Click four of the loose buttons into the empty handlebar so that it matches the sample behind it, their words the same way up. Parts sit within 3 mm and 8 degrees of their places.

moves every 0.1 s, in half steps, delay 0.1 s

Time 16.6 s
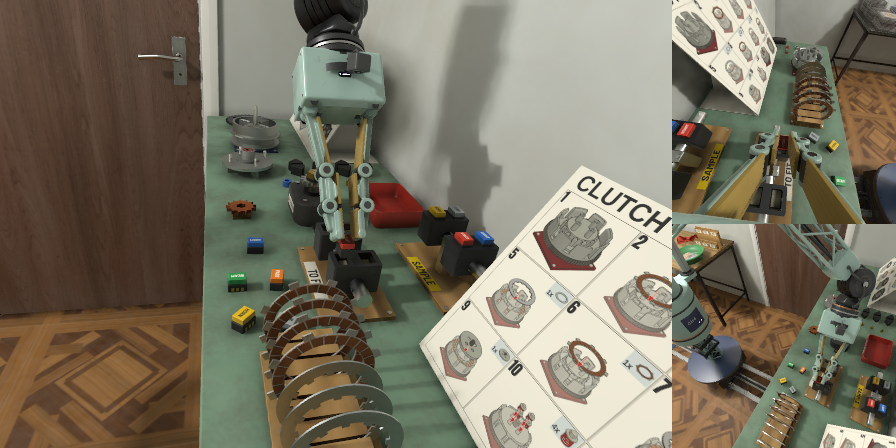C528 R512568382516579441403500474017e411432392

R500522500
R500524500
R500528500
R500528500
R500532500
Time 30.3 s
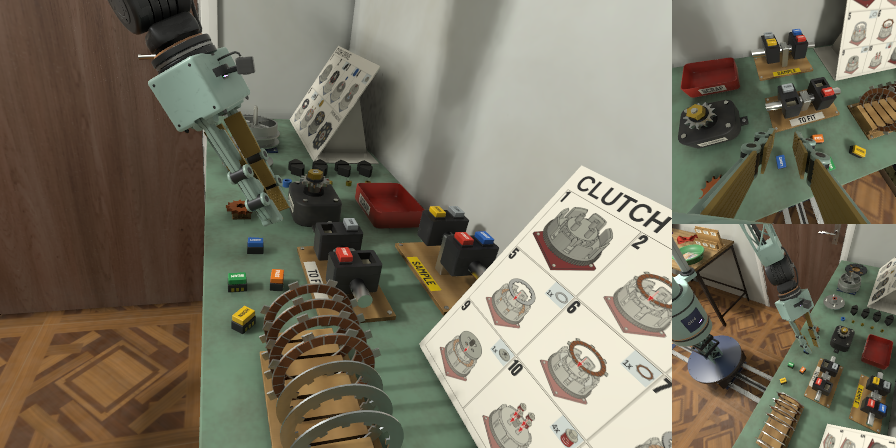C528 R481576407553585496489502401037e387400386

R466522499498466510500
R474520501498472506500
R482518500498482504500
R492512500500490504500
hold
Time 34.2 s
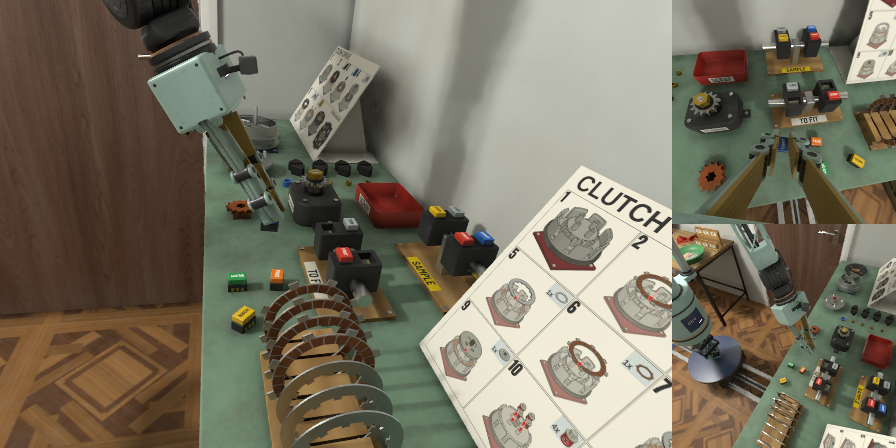C528 R483574404550586502497504400017e388398380

R541476477498538492500
R543478477498540494500
R545480475498544496500
R547482473498546498500
R551482471498548498500
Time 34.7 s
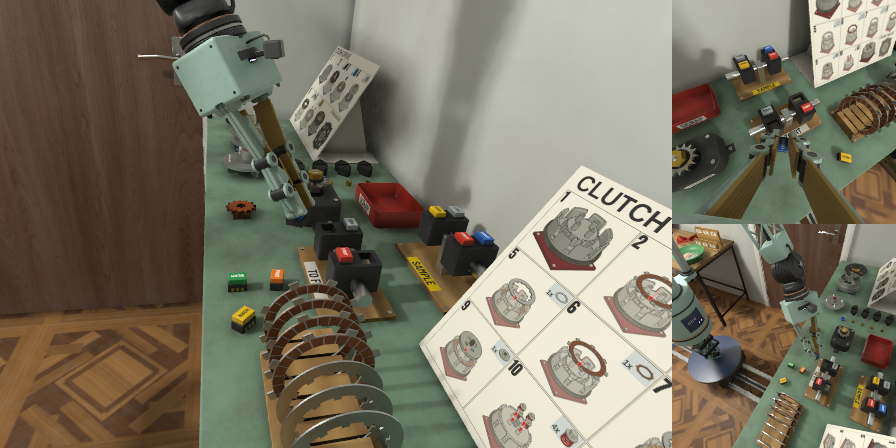C528 R493568398551584484463505407017e388400383

R553482469498550500500
R555486467498554504500
R563488464502558506500
R567494462504562508500
R567502464504560508500
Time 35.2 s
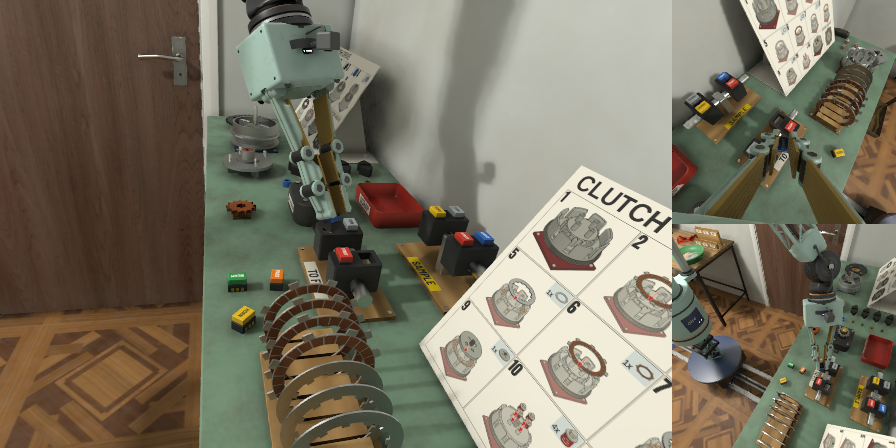C528 R507564390535586464425503434017e398411385

R559508467502554504500
R545514473500542500500
R530518481498526496500
R516516488496512496500
R506512494496504496500
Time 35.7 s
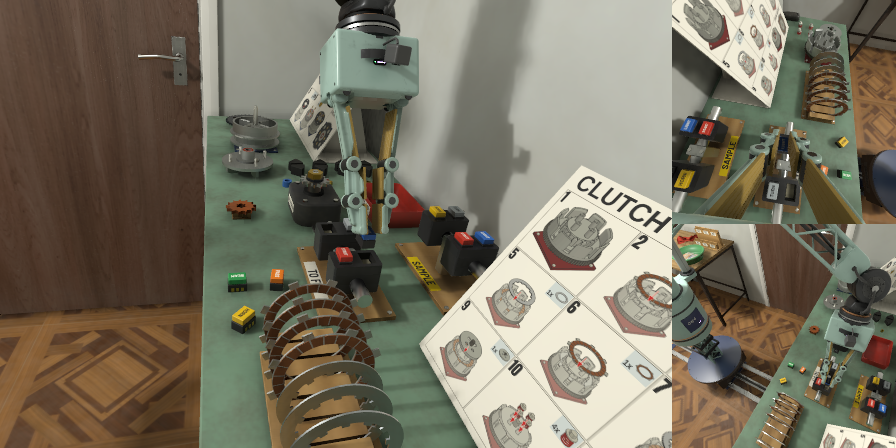C528 R520566383512589456404499472017e414431383

hold
hold
hold
hold
hold
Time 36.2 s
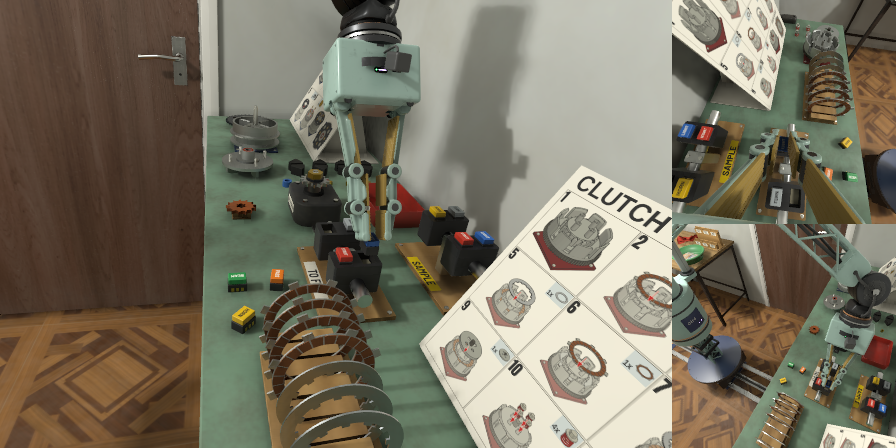C528 R521567382513588455404500474017e415433384

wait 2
R500510500
R500520500
R500526500
R498524500
R498524500
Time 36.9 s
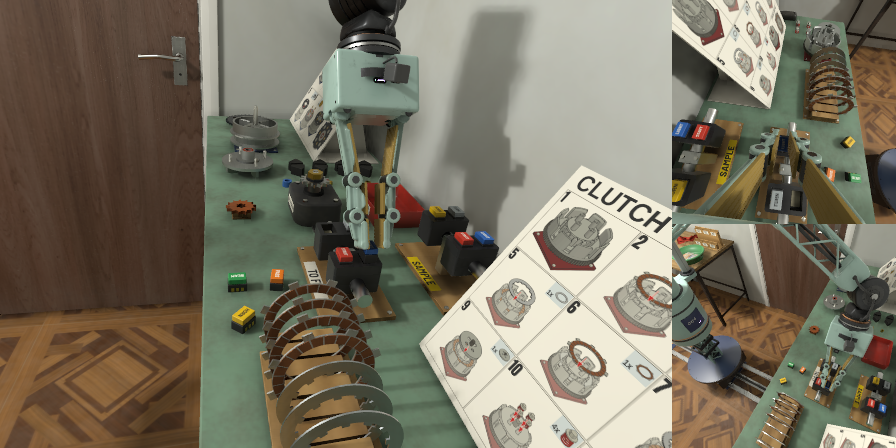C528 R521571382512588454403500474017e416435384

R500528500
R500526500
R500532500
hold
hold
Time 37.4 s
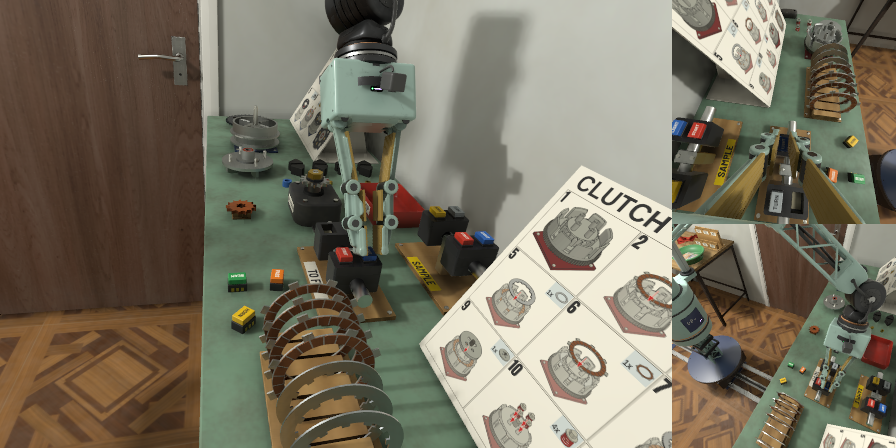C528 R521573382513588454404501474018e417436385

R500520500
R500510498
R500502500
R500494500
hold
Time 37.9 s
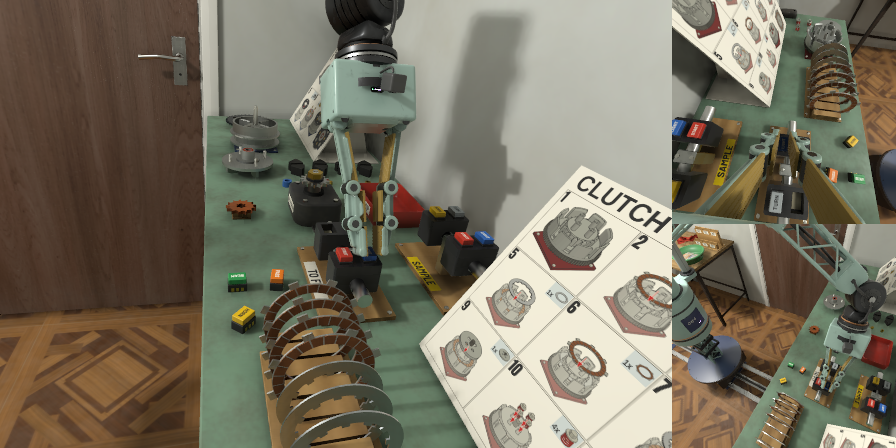C528 R521573382513588454404500474017e417436385

hold
R500494500502500502510
R500494500502500502506
hold
hold
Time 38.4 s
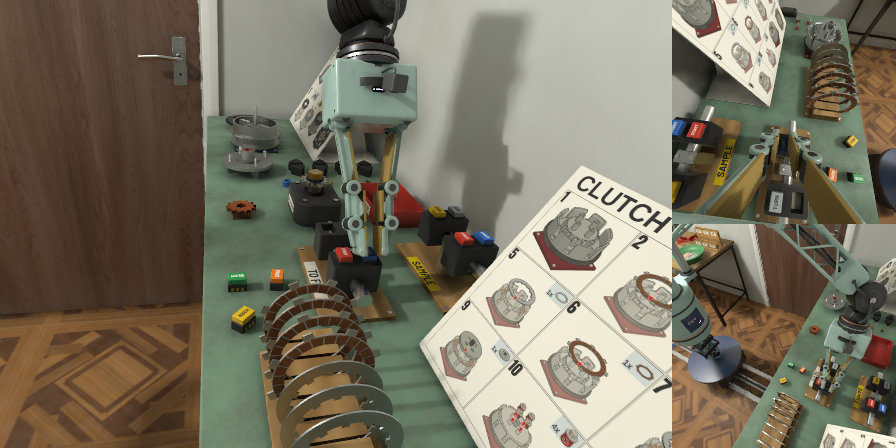C528 R521573382512588455404500474023e417436385

R500500500500500500500
hold
hold
hold
R500488500
R496476498500498500520
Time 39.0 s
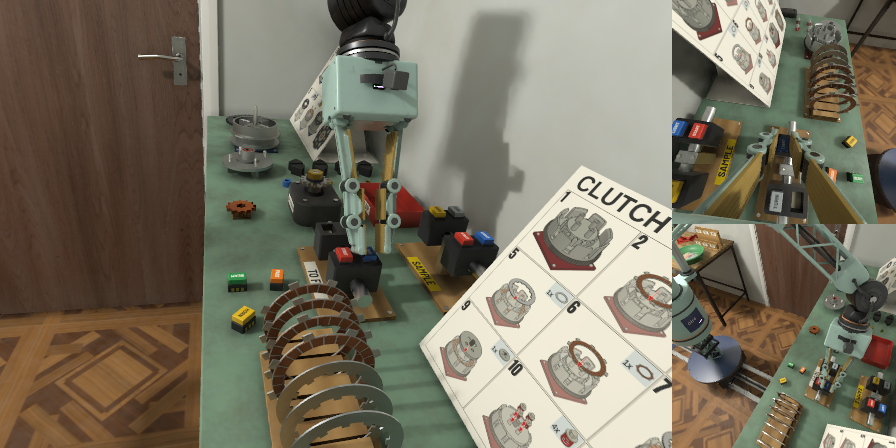C528 R521572382512588455404500474024e417436385

R476474489502488500500
R455482479504476502500
R433488468506464502500
R419496462506456502500
R407506456506452504500
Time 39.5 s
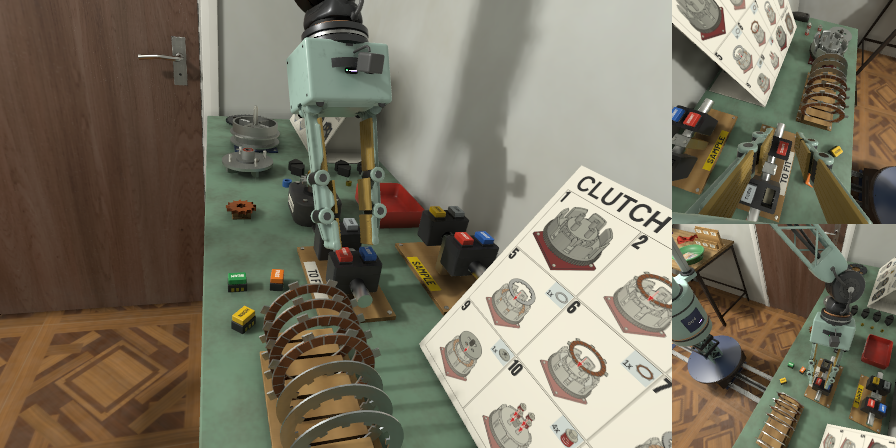C528 R511568377521589460411500455044e409421380

R401512456506450506500
R401520454506448506500
R403528452506450508500
R417538460506458510500
R437546466504466512500
